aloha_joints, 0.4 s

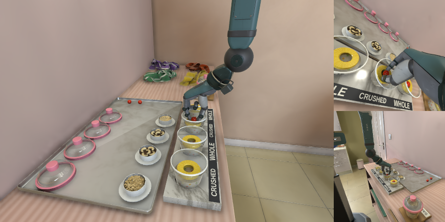R joints -47 67 114 -38 0, 372 352 67, 0 0 -100, 69 73 0, 8, tips 15 30 124, 16 62 125, 7 44 66. Torso joints 898. Base. Camera -116 596 375, 85 -25 -46, -30 -95 -2
[-0.813, 1.166, 1.995, -0.664, 0.001, 0.09, 0.015, 0.030, 0.124, 0.016, 0.062, 0.125, 0.007, 0.044, 0.066, 0.898, 0.000, 0.000, 0.000]

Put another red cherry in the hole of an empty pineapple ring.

[-0.813, 1.152, 2.005, -0.659, 0.001, 0.11, 0.015, 0.029, 0.124, 0.016, 0.065, 0.125, 0.006, 0.044, 0.066, 0.898, 0.000, 0.000, 0.000]
